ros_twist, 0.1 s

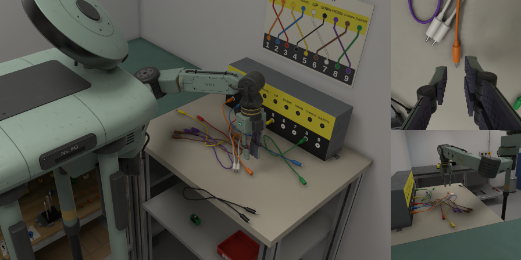R 646 -125 84, -4 -16 -99, 97 -26 0, 21. Base. Camera -312 -833 997, 57 58 -58, 73 -68 3

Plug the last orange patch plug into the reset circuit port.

twist: {linear: {x: 0.003, y: 0.005, z: -0.034}, angular: {x: 0.14, y: -0.02, z: -0.01}}
gripper: {position: 0.020}
cmd_vel: {linear: {x: 0.000, y: 0.000}, angular: {z: 0.00}}
